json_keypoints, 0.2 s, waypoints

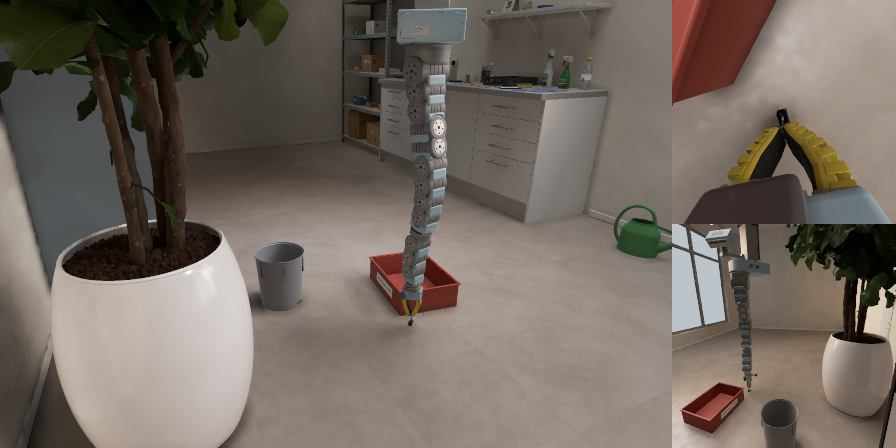R 114 -4 73, 0 -1 -100, -24 -97 1, 0. Base. Camera -1595 41 1150, 92 16 -36, 17 -99 -1
{"arm": {"points": [114.2, -2.5, 193.4, 116.6, 5.6, 73.3, 111.8, -13.8, 73.6]}, "base": [0.0, 0.0, 0.000]}

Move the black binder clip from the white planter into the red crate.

{"arm": {"points": [113.8, -1.7, 204.4, 116.7, 7.0, 84.4, 111.9, -12.4, 84.5]}, "base": [-0.1, -0.1, 0.000]}
